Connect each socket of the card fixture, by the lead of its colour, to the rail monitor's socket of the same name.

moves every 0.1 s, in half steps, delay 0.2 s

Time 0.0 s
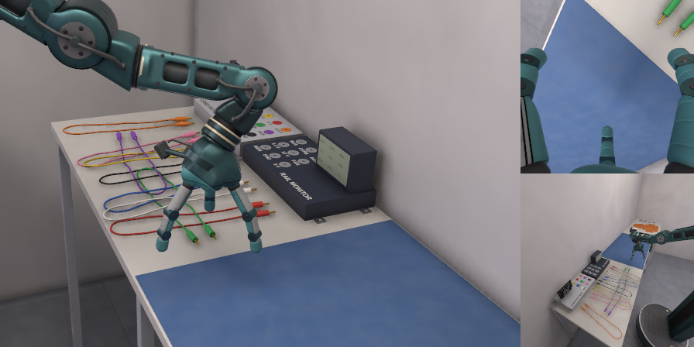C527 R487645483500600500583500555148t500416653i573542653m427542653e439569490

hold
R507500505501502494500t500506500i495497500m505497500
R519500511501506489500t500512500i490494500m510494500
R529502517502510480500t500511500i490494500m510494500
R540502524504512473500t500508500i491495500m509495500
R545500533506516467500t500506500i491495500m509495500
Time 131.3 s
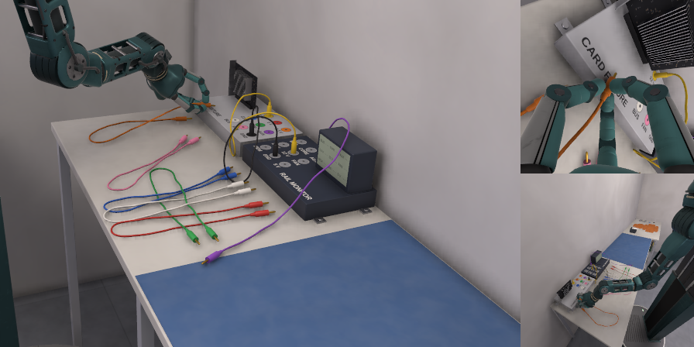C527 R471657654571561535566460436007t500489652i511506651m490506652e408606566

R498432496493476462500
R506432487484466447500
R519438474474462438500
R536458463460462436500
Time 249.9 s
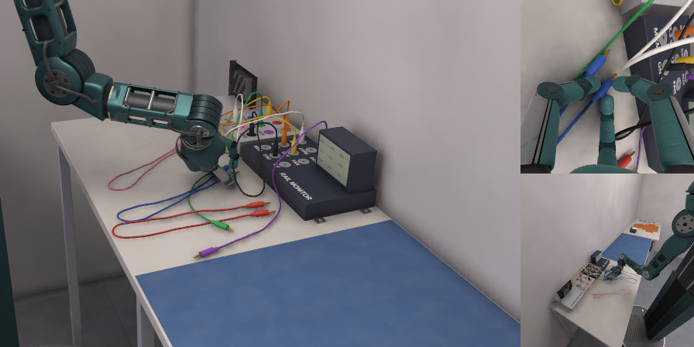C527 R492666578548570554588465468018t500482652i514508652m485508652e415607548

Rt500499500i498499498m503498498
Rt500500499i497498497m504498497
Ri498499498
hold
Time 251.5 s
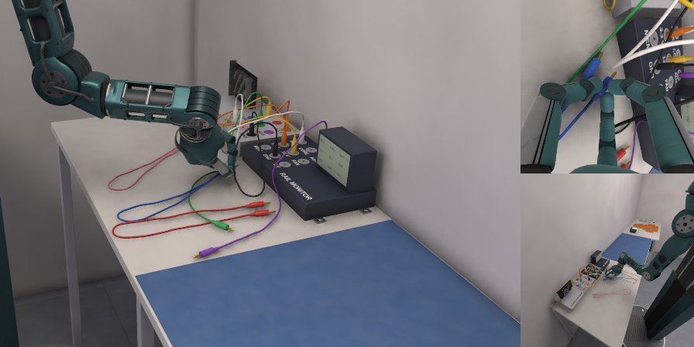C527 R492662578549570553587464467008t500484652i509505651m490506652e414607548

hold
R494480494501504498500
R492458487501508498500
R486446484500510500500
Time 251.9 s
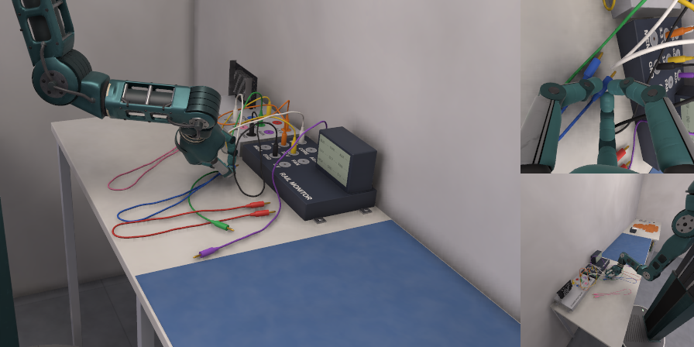C527 R491662578549570552587464466008t500484652i508505651m490506652e413607548

R486442481500512500500
R501440477500518500500
R520444473500524500500
R549468479500530500500
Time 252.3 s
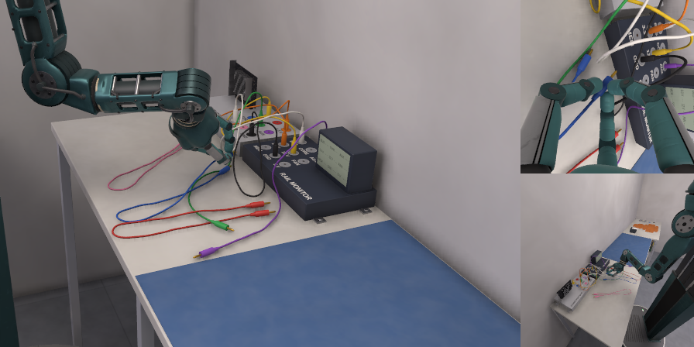C527 R489652574553569549584464460008t500484652i508505651m490506652e408608548

R567498489500532500500
R568518499500526500500t500502500
R559526508501518498500
R546530513
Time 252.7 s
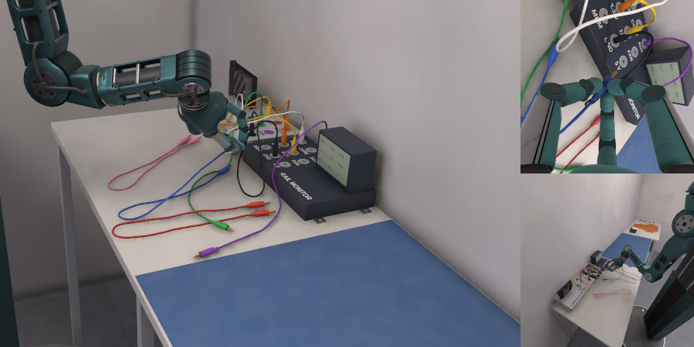C527 R498645570561570537575464444008t500484652i508505651m490506652e411607548

R535530513500504500500t500503499i499499500m503498499
R524528511m502499499
R516526508t500500501i502501502m499500502
R507516504t500499501i502501501m499501501
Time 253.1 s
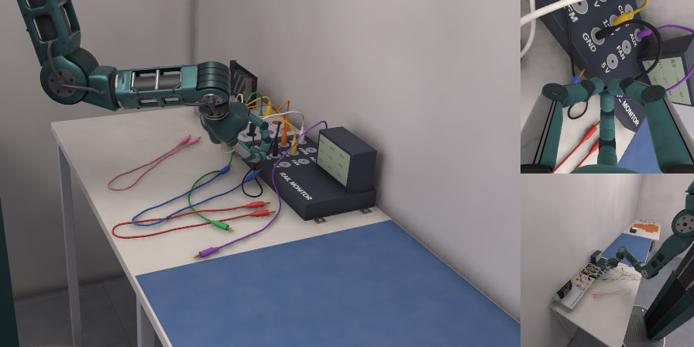C527 R509651572565569532569464437005t500486652i508505651m492505651e418606548

Rt500502499i497498498m503498498
R498500499t500503500i500500501m499500500
Rt500502499i499499499m502499499
R500500500t500502499i498499499m503498499
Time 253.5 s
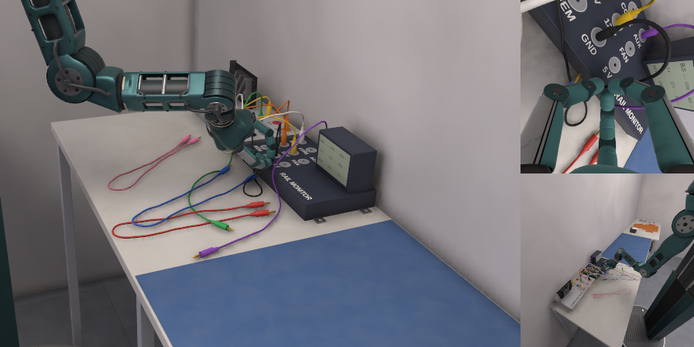C527 R511654573565569532569464437003t500488651i508504651m493504651e420605548

Rt500499501i501501501m498501501
Rt500501500i498499499m502499499
R497498501t500501501i499500501m501499501
R486494496500496500500t500504501i497498501m503498501
R472494491500490500500
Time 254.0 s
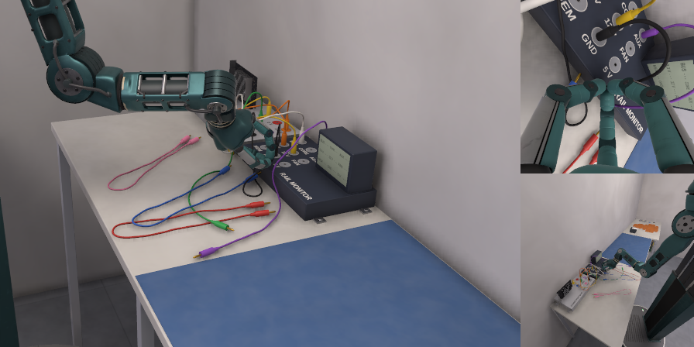C527 R511654573565569532569464437002t500489652i508504651m493504651e420605548

R460496488500482500500t500505500i496497500m505497500
R457502486500474500500t500507499i494497499m506497499
R457510482500472500500t500507499i493496499m507496499
R463518481500474500500t500504498i495497497m505497497
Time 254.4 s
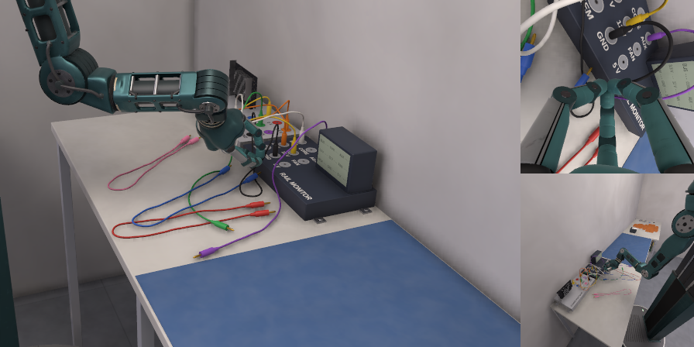C527 R505653571561569538575464444000t500492654i507504654m493504654e417606547

R473520483500484500500t500509496i490494494m511494494
R483514486500492500500
R492508495t500509496i490494495m511494494
Rt500503498i497498498m503499498
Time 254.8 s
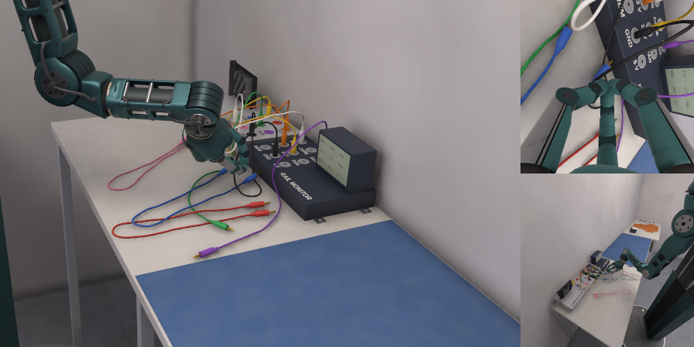C527 R497657567555569547583464457000t500493654i507504654m494504655e415607546

R500500500t500508496i490494495m511494495
Rt500509496m511494494
hold
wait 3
Rt500503498i497498497m502499497
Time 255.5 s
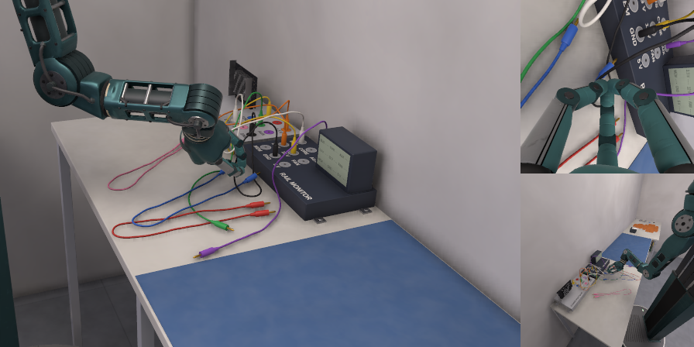C527 R497657567555569547583464457000t500493655i507504655m494504655e415607546

hold
Rt500502498i497499498
Rt500504497i495497497m505497497
Rt500505497i494496497m506496497
Rt500506497i493496496m507496496
Ri493496496m507496496
hold
R496500502
R484496514
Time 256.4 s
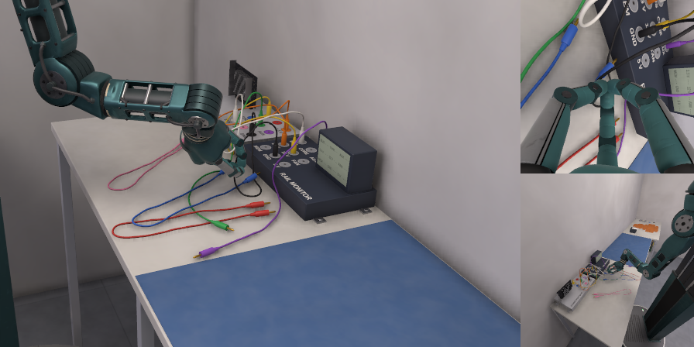C527 R497657567555569547583464457000t500493653i507504654m493504654e415607546

R474496526499498502500t500508497i491495496m511494496
R469500540499494502500i490494496
R480508546500492500500t500509497i490494495
R505520539500492500500m511494494
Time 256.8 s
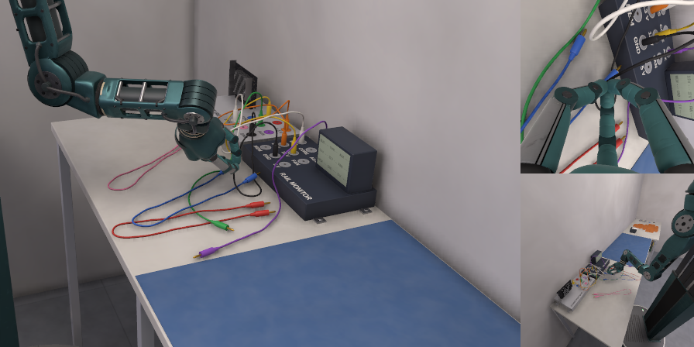C527 R493657571554570547584464458000t500493654i507504654m494504654e412607547

R529524518500494500500
R538516486500494500500
R535506461500494500500
R526500457500496500500
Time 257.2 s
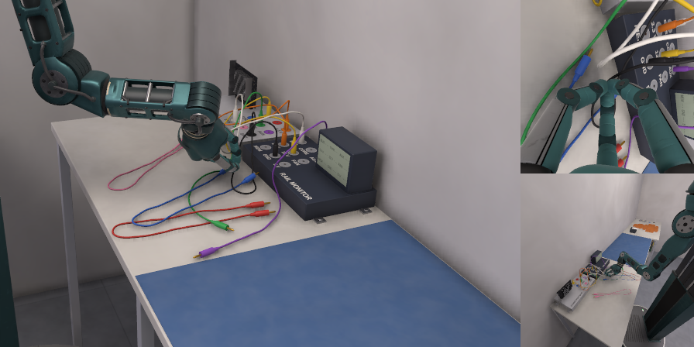C527 R495661577551570550586464463000t500493654i506504655m494504655e414607548

R516498468
R505498484
hold
hold
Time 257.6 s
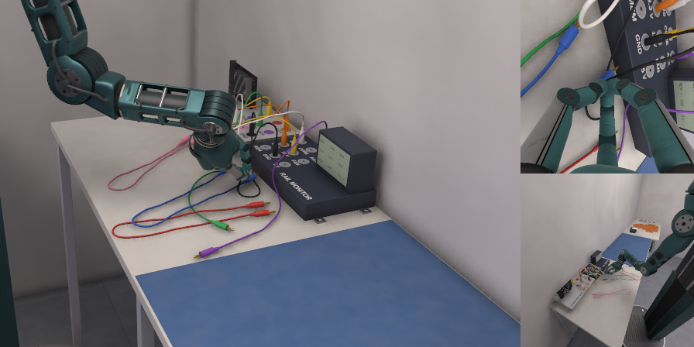C527 R500661569550570552586464465000t500493655i506504655m494504655e422605545

hold
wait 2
R500500500
hold
hold
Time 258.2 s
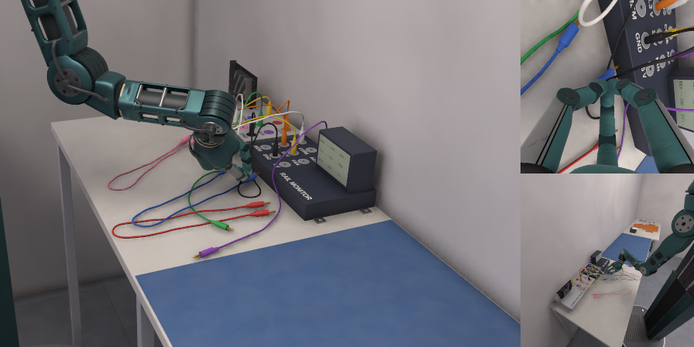C527 R500661569550570551586464465000t500493655i506504655m494504655e422605545

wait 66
R495484492
R494468487
R505474484
R517488485
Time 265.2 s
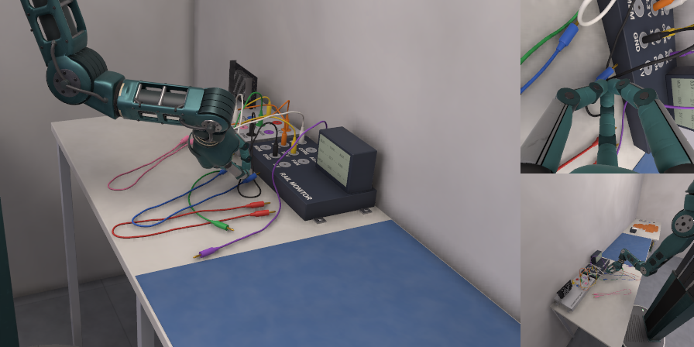C527 R499659568550570551586464465000t500493655i506504655m494504655e421605545

R515496491
hold
hold
hold
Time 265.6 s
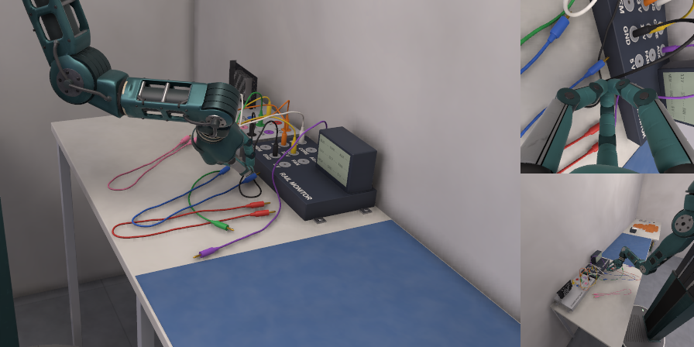C527 R501656566550570551586464465000t500493654i506504655m494504655e423604544

hold
hold
R486500507
R472502518
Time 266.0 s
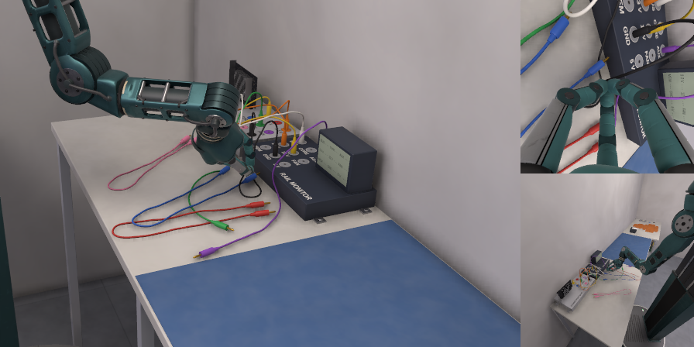C527 R501656566550570551586464465000t500493654i506504655m494504655e423604544

R475510531503500499500
R488518540
R510522535500502500500
R529522521
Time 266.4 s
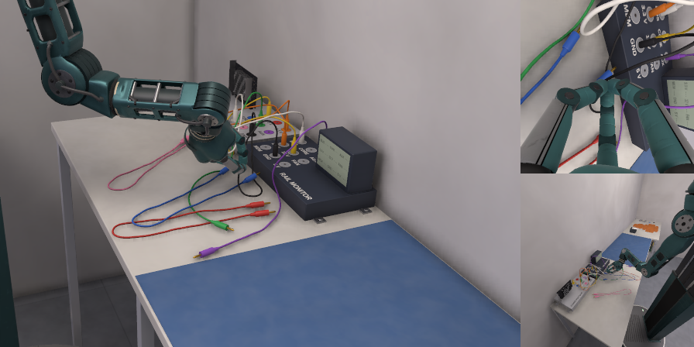C527 R497658572550569552586464464000t500493655i506504655m494504655e418606546

R540514497500502500500
R541506474
R531502463
R517500466
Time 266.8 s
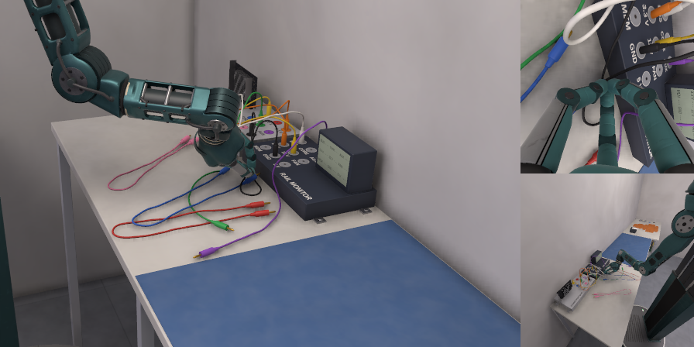C527 R503661573551569551586464463000t500493655i506504655m494504655e423604546

R498496484
R480492501500502500500
R471490512
R472490513
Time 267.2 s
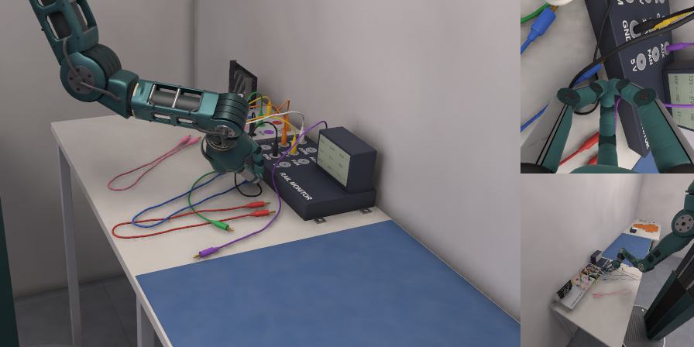C527 R505661568551569551586464463000t500493655i507504655m494504655e426603544

R483494508t500503498i497498498m503499497
Rt500509496i490494495m511494494
Rt500509496
hold
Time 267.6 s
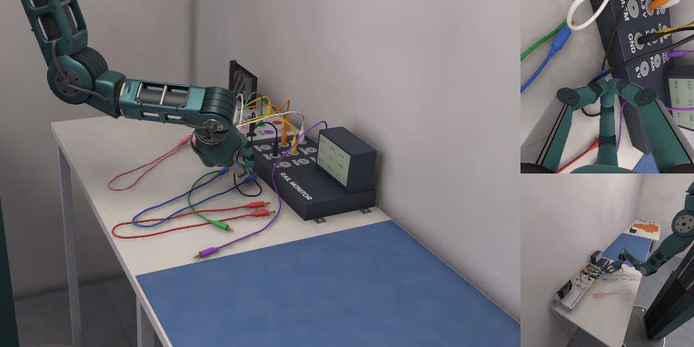C527 R501659570551569551585464462000t500493654i507504655m493504655e422605545

Ri490494494
hold
hold
hold
hold
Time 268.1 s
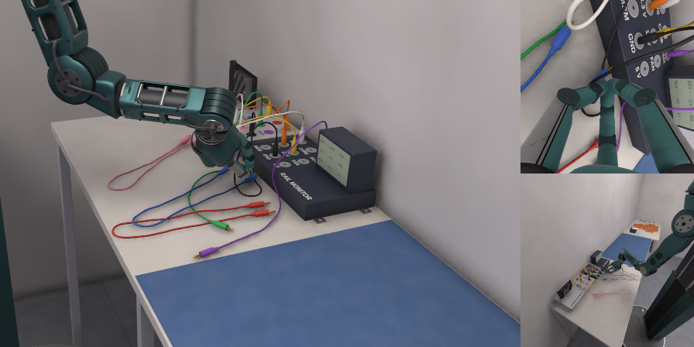C527 R501659570551569551586464462000t500493655i506504655m494504655e422605545

hold
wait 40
R507504512t500510495i488493493m513493493
R514512523
R513518520500502500500
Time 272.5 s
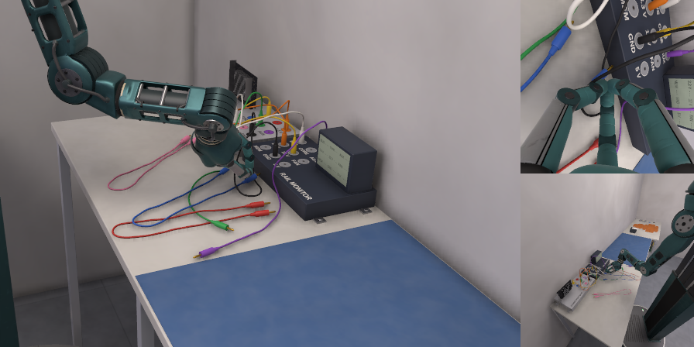C527 R501659570551569551586464462000t500493655i506504655m494504655e422605545

R507520512
R502516504t500507496i492495494m509495494
R500510500t500505497i495497496m506497496
R500504500t500497498i502501498m498501497
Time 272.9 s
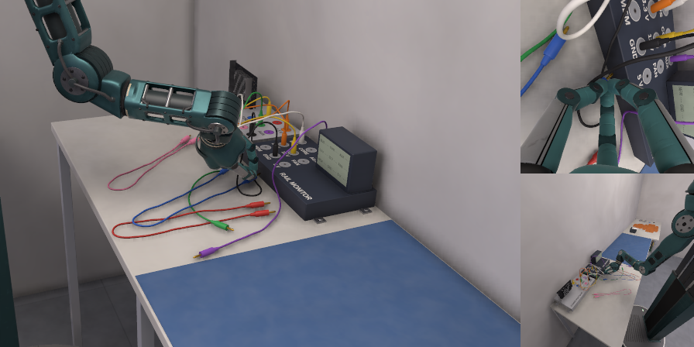C527 R503663573552569550585464462000t500493655i506504655m494504655e424604546

Rt500501498i498499498m501499498
R499504502t500497499i502501499m497502499
Rt500492499i507504499m493504499
R500504500m493504499
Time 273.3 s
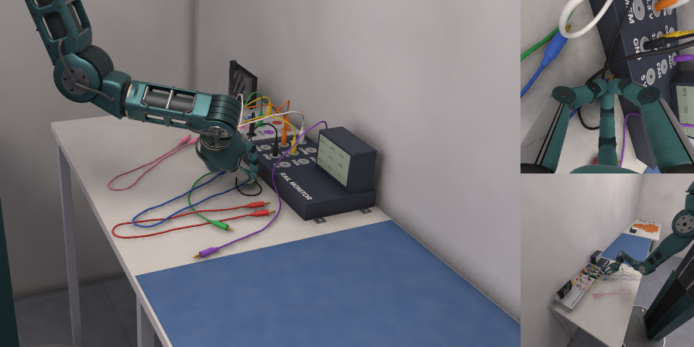C527 R503664573552569550585464462001t500491653i508504653m492504653e424604546

R500504500
R500504500
R500506500
R500506500t500499501
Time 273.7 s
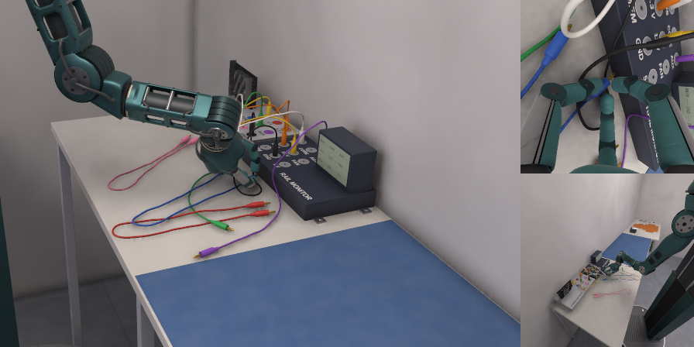C527 R503665573552569550585464462015t500484652i514508652m486508652e425604546

R500506500t500502501i498499500m502499500
R500508500t500504500i496498500m504498500
R500508500t500505500m504498500
R500508500t500499500i496498500m500500499
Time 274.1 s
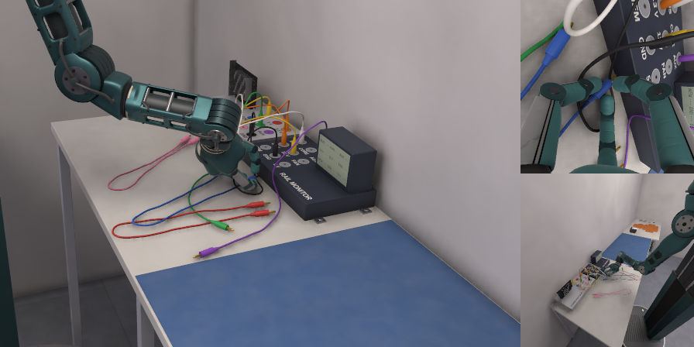C527 R503666574552569550585464462015t500485652i514508652m486508653e425604546

Rt500503499i496498498m505497498
Rt500506497i493496496m508495496
R500508500t500506498
Ri497498498
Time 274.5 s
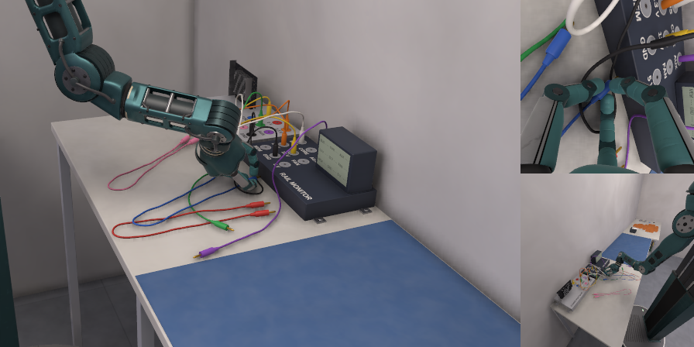C527 R503666574552569551585464462008t500487652i509505651m487507652e425604546

R500506500
R500500500
R500492500499502502500
R500482500499504502500
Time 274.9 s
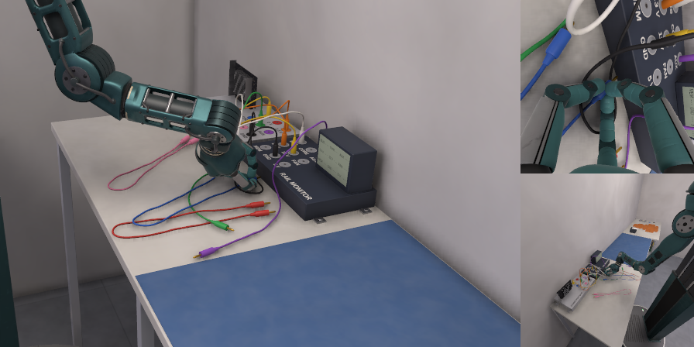C527 R503667574552569551585464462005t500488652i505503649m488507652e425604546

R498474499500504500500t500504498i502501501m506497497
R498480499t500503499m505497498
hold
hold
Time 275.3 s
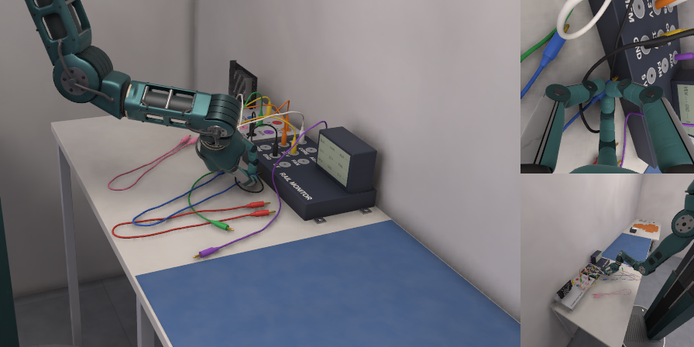C527 R503663573552570549584464460005t500488652i505503649m488507652e423604546

hold
R500500500
R498496499500502500500
R493482496500510500500
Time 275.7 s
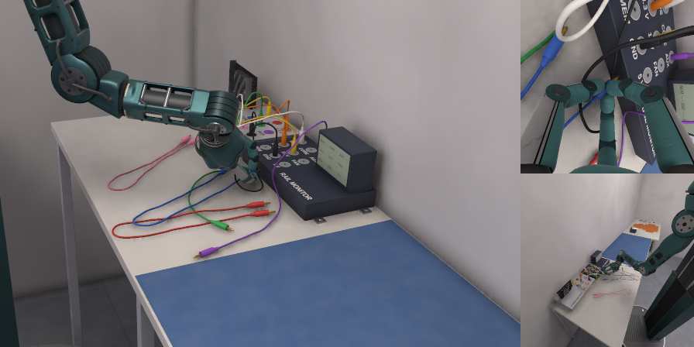C527 R503662573553569549584464460007t500487653i507504650m488507653e423605546

R491466492498520499500
R499460490500526500500
R513460494500526500500
R529474502500524500500
